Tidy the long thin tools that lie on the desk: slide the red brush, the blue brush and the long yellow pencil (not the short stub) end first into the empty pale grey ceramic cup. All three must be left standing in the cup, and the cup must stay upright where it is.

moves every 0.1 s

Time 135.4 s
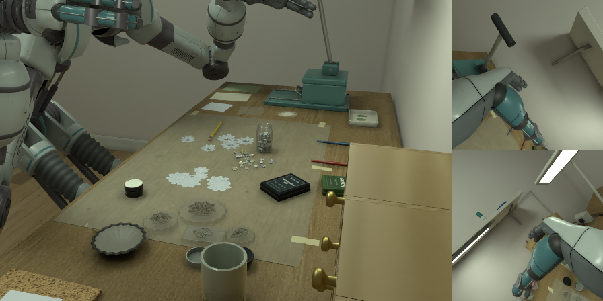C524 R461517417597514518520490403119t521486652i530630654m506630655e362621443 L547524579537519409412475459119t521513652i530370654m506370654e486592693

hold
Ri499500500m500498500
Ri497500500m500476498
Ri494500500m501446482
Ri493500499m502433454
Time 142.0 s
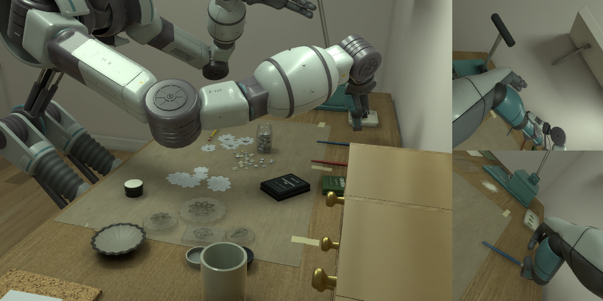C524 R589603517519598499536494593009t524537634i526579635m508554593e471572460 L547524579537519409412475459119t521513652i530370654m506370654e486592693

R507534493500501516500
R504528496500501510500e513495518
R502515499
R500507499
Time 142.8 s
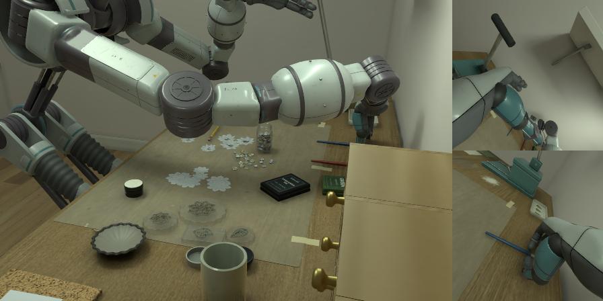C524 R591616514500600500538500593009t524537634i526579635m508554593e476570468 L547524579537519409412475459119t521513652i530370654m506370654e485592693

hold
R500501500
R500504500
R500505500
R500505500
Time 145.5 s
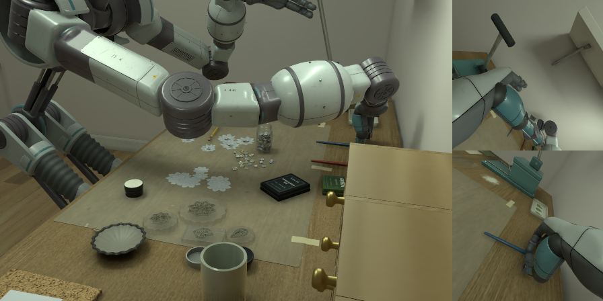C524 R591617514500600500538500593000t524546632i528568635m509554586e476571468 L547524579537519409412475459119t521513652i530370654m506370654e485592693

R500497500
R500492499m500500497
R499481498t500503499m500501497
R496471494
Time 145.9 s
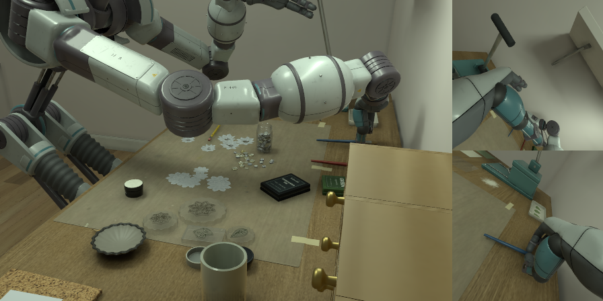C524 R591614514500600500538500593000t524546633i528568635m509554582e476570467 L548524579537519409412475459119t521513652i530370654m506370654e485592693

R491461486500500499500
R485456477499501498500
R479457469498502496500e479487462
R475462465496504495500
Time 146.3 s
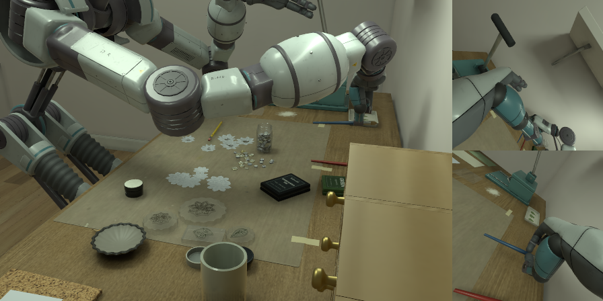C524 R584595503505600497540501592000t524546633i528568635m509555581e471565456 L547524579537519409412475459119t521513652i530370654m506370654e485592693

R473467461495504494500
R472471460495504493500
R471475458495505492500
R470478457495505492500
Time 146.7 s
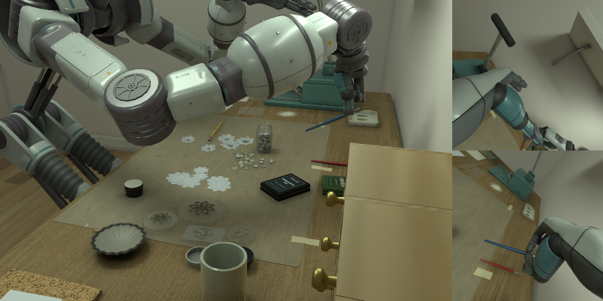C524 R572583486516598488546503589000t524546633i528568636m509555581e457563439 L547524579537519409412475459119t521513652i530370654m506370654e485592693

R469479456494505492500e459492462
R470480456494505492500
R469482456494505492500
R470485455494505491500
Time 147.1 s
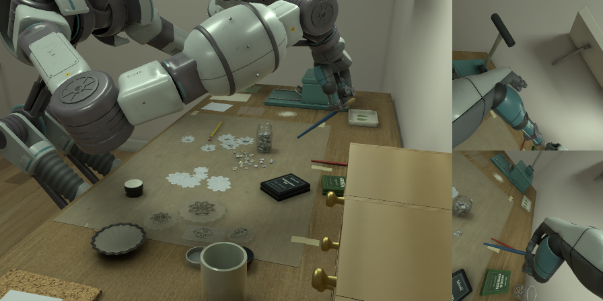C524 R561576470525595479552505585000t524546633i528568635m509555581e439560424 L547524579537519409412475459119t521513652i530370654m506370654e485592693

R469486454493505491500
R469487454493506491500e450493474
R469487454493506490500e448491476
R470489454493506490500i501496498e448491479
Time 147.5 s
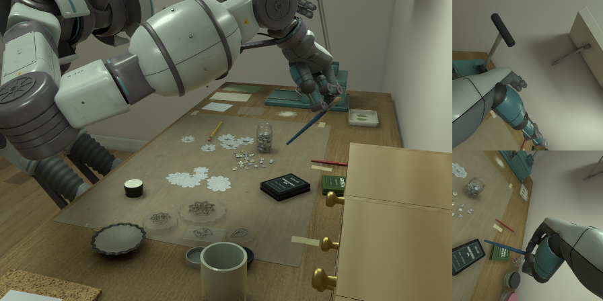C524 R547569448537586466561505579000t524546633i528568635m509555581e418558413 L547524579537519409412475459119t521513652i530370654m506370654e485592693

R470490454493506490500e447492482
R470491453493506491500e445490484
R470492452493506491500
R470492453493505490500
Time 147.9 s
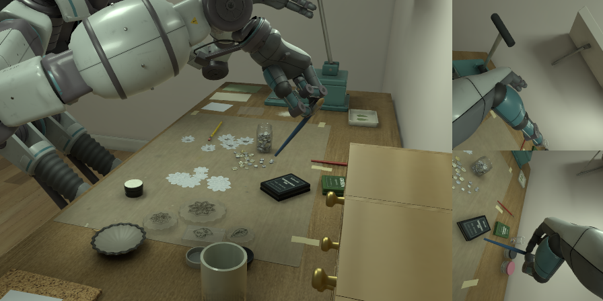C524 R535565428545577454568503573000t524546633i528568635m509555581e395554406 L547524579537519409412475459119t521513652i530370654m506370654e485592693

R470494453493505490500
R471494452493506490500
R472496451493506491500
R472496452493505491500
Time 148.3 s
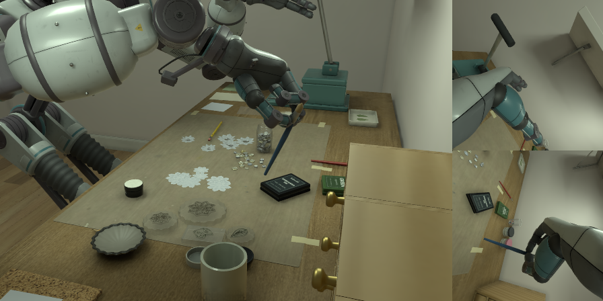C524 R525562410551566445573501568000t524546633i528568635m509555581e372547404 L547524579537519409412475459119t521513652i530370654m506370654e485592693

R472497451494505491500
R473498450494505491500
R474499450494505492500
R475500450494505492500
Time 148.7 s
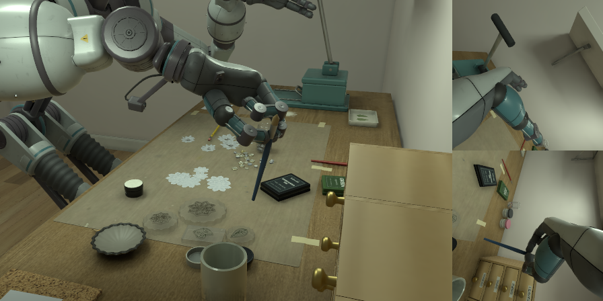C524 R512560387554553435578497562000t524546633i528568635m509555581e353535405 L547524579537519409412475459119t521513652i530370654m506370654e485592693

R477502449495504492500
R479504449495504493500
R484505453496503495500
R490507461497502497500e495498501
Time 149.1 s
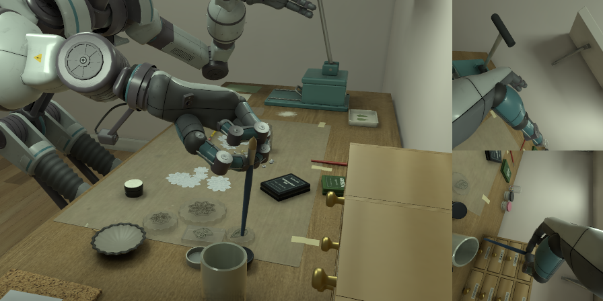C524 R505561369555544430580494559000t524546633i528568635m509555581e344526407 L547524579537519409412475459119t521513652i530370654m506370654e485592693

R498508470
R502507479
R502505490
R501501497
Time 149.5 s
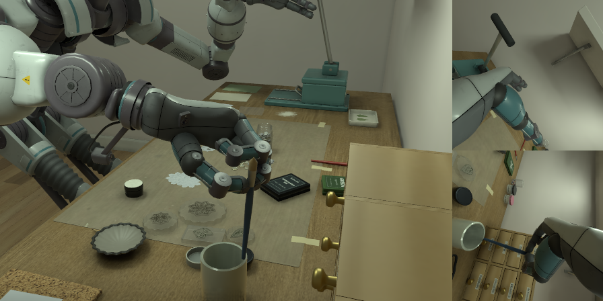C524 R505564359555543429581493559000t524546633i528568635m509555581e345528407 L547524579537519409412475459119t521513652i530370654m506370654e486592693

R500499500
hold
R500498500
R500490498502500502500
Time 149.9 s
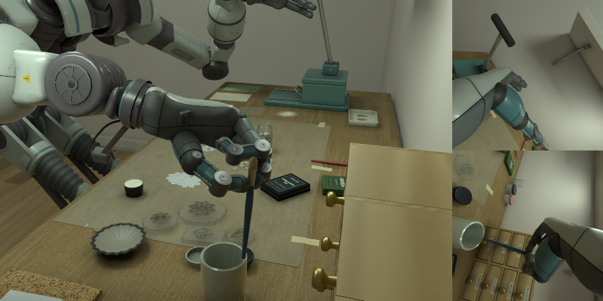C524 R505563359555543429581494559000t524546633i528568635m509555581e345528407 L547524579537519409412475459119t521513652i530370654m506370654e485592693

R499483497505500505500
R497484494506500507500
R496492492506500507500
R497503493506499505500
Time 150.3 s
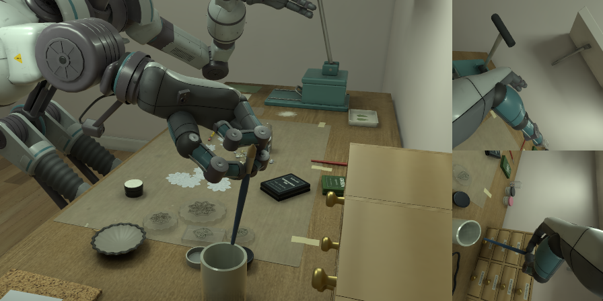C524 R503558357551553433581496558000t524546633i528568635m509555581e347529406 L547524579537519409412475459119t521513652i530370654m506370654e485592693

R499509497504499503500
R500507499502500502500
hold
hold
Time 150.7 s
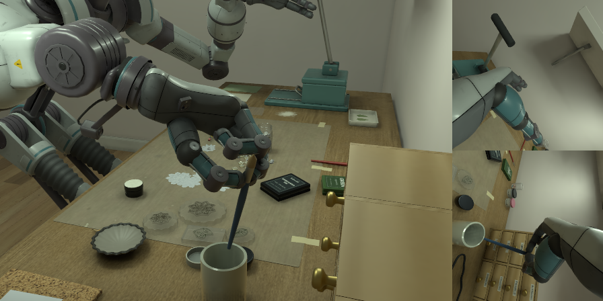C524 R503561357550557435581496559000t524546633i528568635m509555581e348530406 L547524579537519409412475459119t521513652i530370654m506370654e485592693

R500500500
R499502500
R498507502
R497511504499500500500
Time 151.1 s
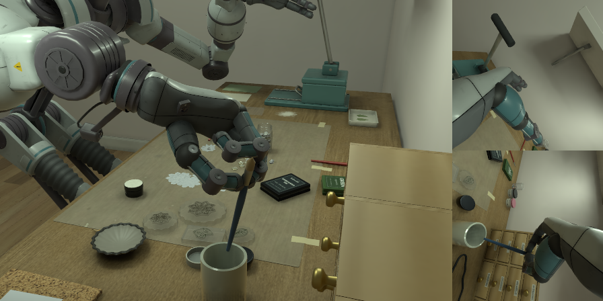C524 R503563357550557434581496559000t524546633i528568635m509555581e348530406 L547524579537519409412475459119t521513652i530370654m506370654e485592693

R496514506
R496516506499499499500
R495522506
R494527507
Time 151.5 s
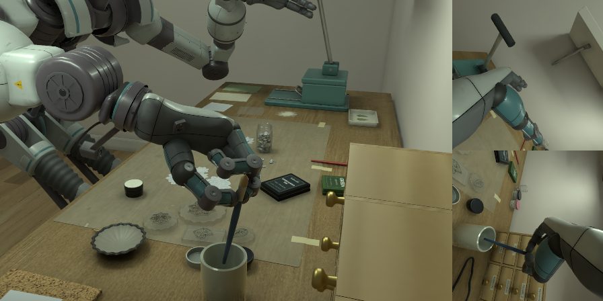C524 R501570360551555434580496559000t524546633i528568635m509555581e346528407 L547524579537519409412475459119t521513652i530370654m506370654e485592693

R494530508
R495529508t501502500
R495527507
R495523506
